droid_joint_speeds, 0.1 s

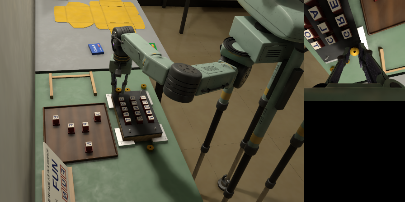R joints -37 106 90 118 76 82 -150, 619 -166 72, 0 0 -100, 94 -35 0, 23. Torso joints 618. Base. Camera 881 838 879, -30 -71 -63, -95 28 14

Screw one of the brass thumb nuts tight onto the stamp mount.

[0.00, -0.01, 0.02, 0.01, 0.03, -0.02, -0.01, 0.88, -0.001, 0.000, 0.000, 0.00]
